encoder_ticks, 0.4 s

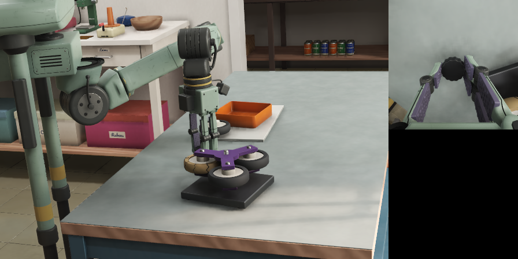R joints -22 107 71 119 66 98 -135, 516 -259 43, 0 0 -100, 55 -83 0, 37. Torso joints 554. Base. Camera 426 -1685 543, 5 95 -30, 99 -7 -7
1802,3261,2857,3401,2801,3161,508,37,554,0,0,2048

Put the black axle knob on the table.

1801,3256,2866,3408,2810,3153,506,26,554,0,0,2048
